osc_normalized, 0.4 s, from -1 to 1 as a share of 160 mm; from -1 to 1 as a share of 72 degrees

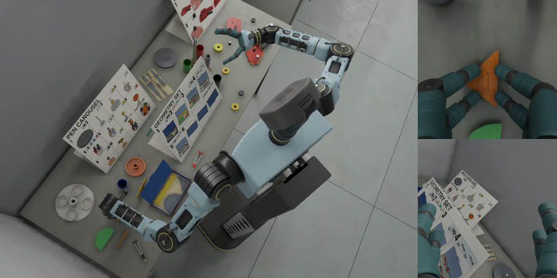R 520 -198 393, 35 93 -8, 86 -29 41, 112, tips 19 -66 131, 19 66 131, -19 66 131, -19 -66 131. L 281 536 23, 0 0 -100, -92 -38 0, 15, tips 19 15 131, 19 -15 131, -19 -16 131, -19 17 131. Base. Camera -39 460 1560, 21 -28 -93, -62 -78 9

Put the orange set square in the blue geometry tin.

[0.000, 0.000, 0.000, 0.000, 0.000, 0.000, -1.00, 0.000, 0.000, 0.000, 0.000, 0.000, 0.000, 0.000, 0.000, 0.000, 0.000, 0.000, 0.000, 0.003, -0.003, -0.004, 0.000, 0.000, 0.000, 0.87, 0.000, -0.031, -0.006, 0.000, 0.031, -0.009, 0.000, 0.023, -0.010, 0.000, -0.040, -0.006, 0.000, 0.000, 0.000]
